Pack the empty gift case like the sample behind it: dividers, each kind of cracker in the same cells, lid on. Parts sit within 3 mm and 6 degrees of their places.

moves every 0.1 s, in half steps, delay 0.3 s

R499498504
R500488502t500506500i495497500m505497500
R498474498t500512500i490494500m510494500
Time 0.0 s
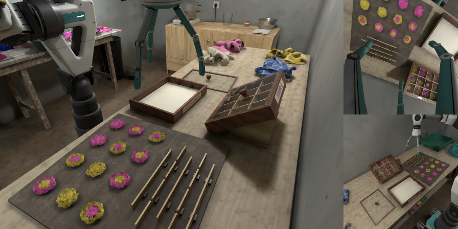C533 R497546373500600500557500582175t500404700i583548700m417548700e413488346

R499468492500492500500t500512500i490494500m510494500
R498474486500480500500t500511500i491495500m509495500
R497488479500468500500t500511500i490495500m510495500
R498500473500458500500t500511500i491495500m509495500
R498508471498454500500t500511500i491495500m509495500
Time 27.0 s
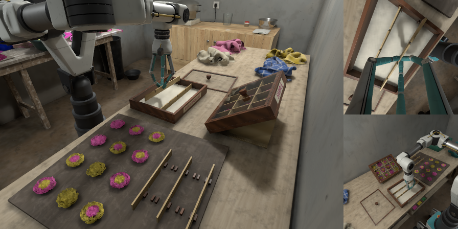C533 R491598455496600495415499552000t500492699i504503699m496503699e456511380

R498524502500500498500
R498528502
R500528502
R500522502
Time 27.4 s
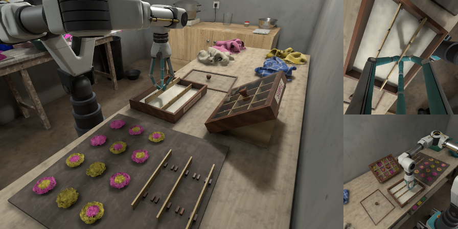C533 R490601455498600499415499552000t500492699i504503699m496503699e455513376

R500516502
R500508502
hold
hold
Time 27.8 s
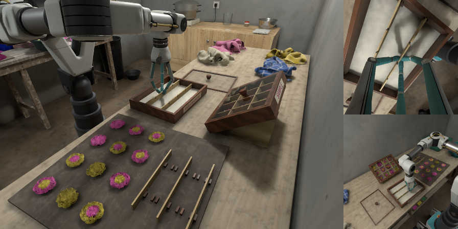C533 R490605455499600499415500552000t500492699i504504699m496503699e455515376

hold
Rt500509497i489493495m511493495
Rt500499500i500500501m500500501
Ri501500500m499500500
Rt500499500i501500500m499500500
Rt500499500i502500499m499500499
Rt500498499i502501499m498501499
Rt500492500i509504499m492504499
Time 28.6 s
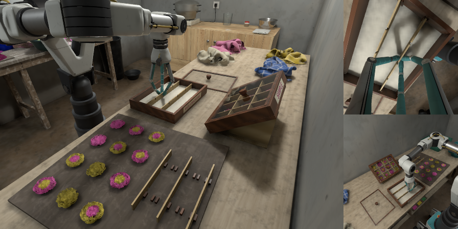C533 R490606455499600499415500552004t500490699i505505700m494505700e455516376

Rt500494500i509504500m491504500
Rt500497501i506502501m494502501
hold
R499490504i500499500m500499500
R500476502
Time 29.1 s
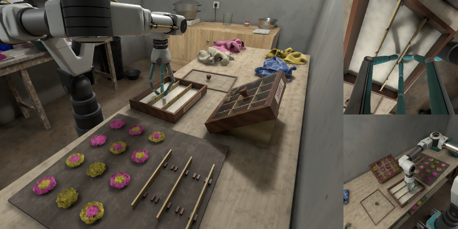C533 R490606455499600499415500552021t500483699i514509699m486509699e455516376

R499456492
R500440474500498500500
R498440445
R498456409
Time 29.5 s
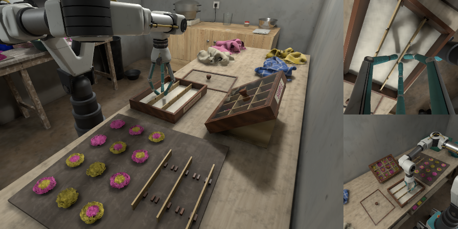C533 R490604455499600499415500552020t500484700i514508699m485508699e455514376

R497474384500498500500e432484413
R497484370500496500500
R496488366500496500500
R496490366500496500500
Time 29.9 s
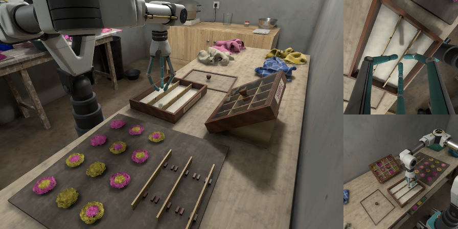C533 R490596447499600499414500552020t500484700i514508699m485508699e450511370

R498490364
R498490364500496500500
R496490364
R496490364
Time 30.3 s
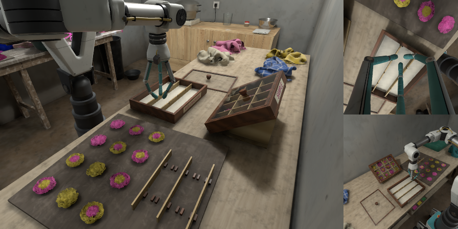C533 R490594426499600500413500550020t500484700i514508699m485508699e438510355

R496490366498498500500
R498490366498496500500
R498490366
R498490364498496500500e430506465
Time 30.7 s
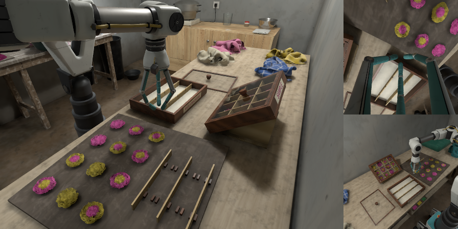C533 R490593403499600500413499549020t500484700i514508699m485508699e424511344

R498490364e436506470
R498490364500496500500e443506475
R498490364e450504480
R496490364
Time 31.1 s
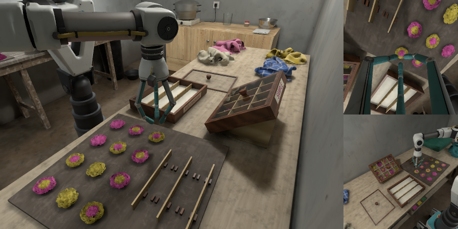C533 R489592378500600500412500547020t500484700i514508699m485508699e410513336

R497498372498498500500
R496514390498496498500
R498530419
R499540453
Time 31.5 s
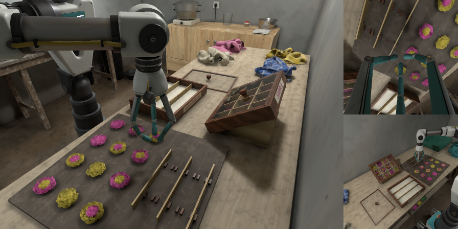C533 R489590358499600501411499545020t500484700i514508699m485508699e404513334

R499536480498500500500
hold
R500508502
hold
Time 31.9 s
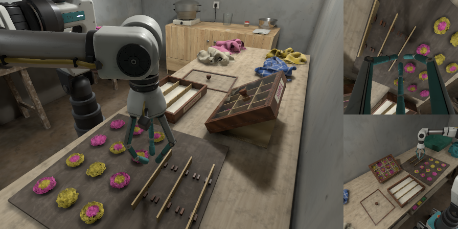C533 R489594343500600501410500544020t500484700i514508699m485508699e400516332

hold
hold
hold
hold
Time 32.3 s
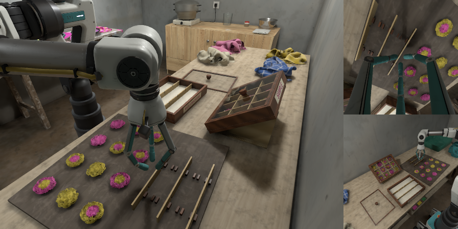C533 R489597342500600500410500544020t500484700i514508699m485508699e400517332

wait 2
R499510504
R501524504
R501538504
R502542502
R500540502
R497534504
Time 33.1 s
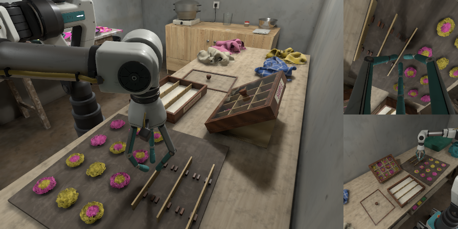C533 R489601342500600500410500544020t500484700i514508699m485508699e400519332

R497522504
hold
R500502502
hold
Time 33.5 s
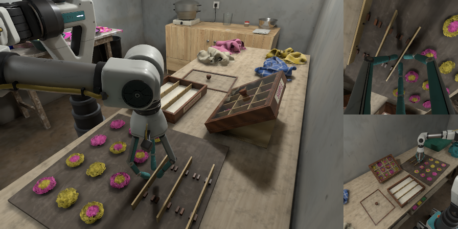C533 R489607342500600500410500544020t500484700i514508699m485508699e401521332

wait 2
Rt500505500i496498500m504498500
hold
Rt500505500i496498500m504498500
Rt500505500i496498500m504498500
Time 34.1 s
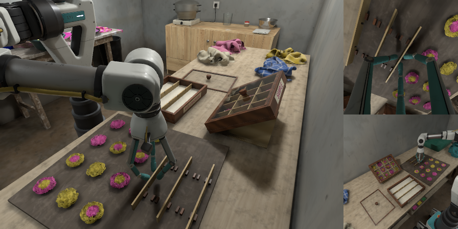C533 R489607342500600500410500544020t500484700i514508699m486508699e401522332

Rt500505500i496498500m504498500
Rt500501500i496498500m504498500
Ri496497500m499500500
Ri496496500m499500500
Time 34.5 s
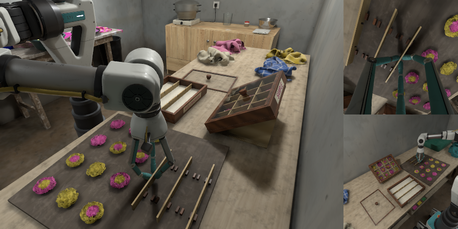C533 R489607342500600500410500544008t500491700i509506699m491506700e401522332

Ri495496500
Rt500508497i492495496m510494496
Rt500515494i485490491m518489492
Rt500520492i480487488m523487489
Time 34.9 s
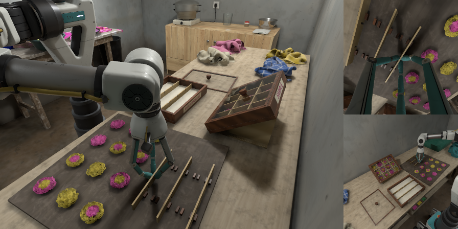C533 R489607342500600500410500544005t500490700i505504700m491505700e401522332

R499488504
R499474504t500518493
R500450510
R503430523
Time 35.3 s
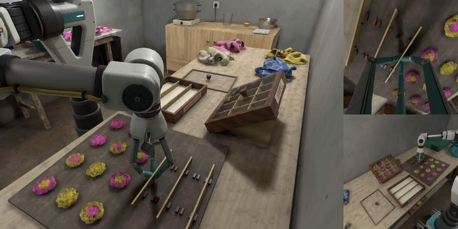C533 R489607342500600500410500544000t500492699i503504699m495504698e401522332

R504426539500494500500
R508440554498482500500
R511462576498470500500e523478510
R515476601498462500500
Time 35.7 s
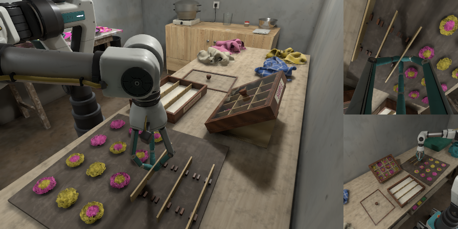C533 R489600343500600500410500544000t500492699i503504699m495504698e401519332

R518484624498456500500
R520484637498454500500
R521486643498454500500
R521486645498454500500
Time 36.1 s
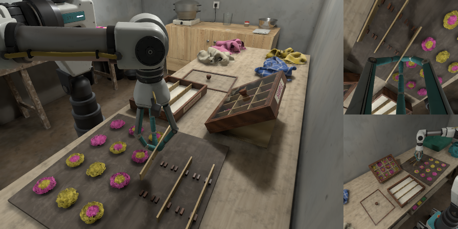C533 R492593358501600499403501526000t500492699i503504699m495504698e406514335

R521486645498452500500
R519488644498452500500e572484543
R519488642498452500500e575482550
R519488642498454500500e578486556
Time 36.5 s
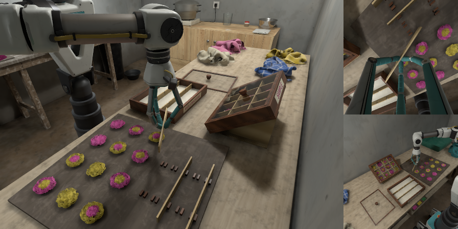C533 R495592378501600498400501503000t500492699i503504699m495504698e414513338

R521486643498454500500
R521486643498452498500
R521488643498452498500
R519488642498452498500
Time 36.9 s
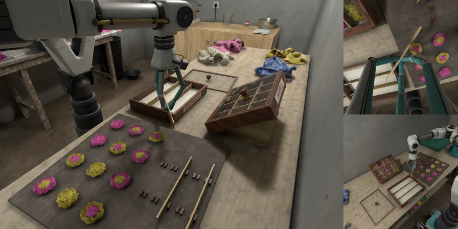C533 R499590404502600496404501473000t500492699i503504699m495504698e430510349

R519488642498452498500
R521486643498454498500
R521486643496454497500
R521488645496454499500
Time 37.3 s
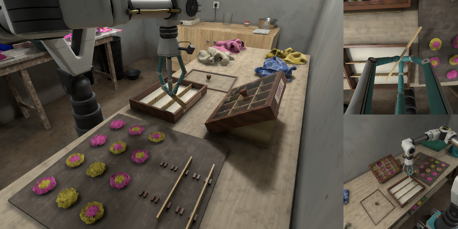C533 R502588424504600496413501451000t500492699i503504699m495504698e440509358

R519488640498454500500
R518488632498456500500
R515496614498462498500
R511512589498470498500
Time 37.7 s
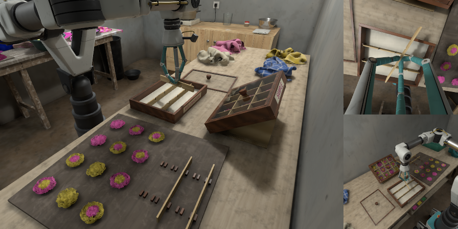C533 R506586447505600495428500430000t500492699i503504699m495504698e452508374

R507526562500480498500
R503538535
R502536516
R501524506500498498500
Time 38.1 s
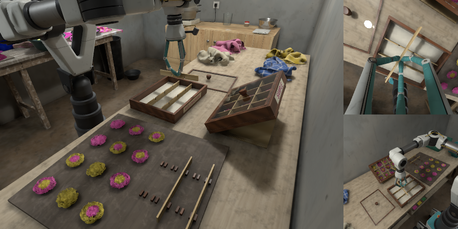C533 R509587464507600495444500417000t500492699i503504699m495504698e460508389

hold
R498502502
hold
hold
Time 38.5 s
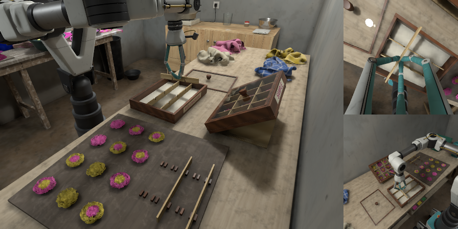C533 R509592467507600496447500415000t500492699i503504699m495504698e462511392

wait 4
R500504502
R500510502502498500500
R500514502
R500516500504498499500
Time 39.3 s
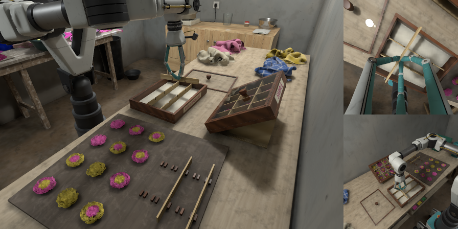C533 R509592467508600496447501415000t500492699i503504699m495504698e462512392

R500520502
R500522502
R497520504502500502500
R497516504
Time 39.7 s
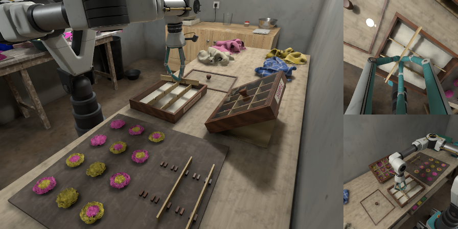C533 R509595467508600497448502415000t500492699i503504699m495504698e462514391

R500514502505500509500
R502512500506500511500
R504512499506500511500
R502512498505500507500
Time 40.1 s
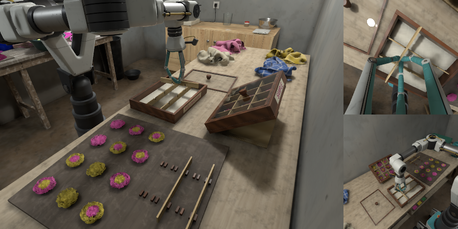C533 R509598468507600499448502415000t500492699i503504699m495504698e462516391

R502516500
R500524500
R500528502
R500528502
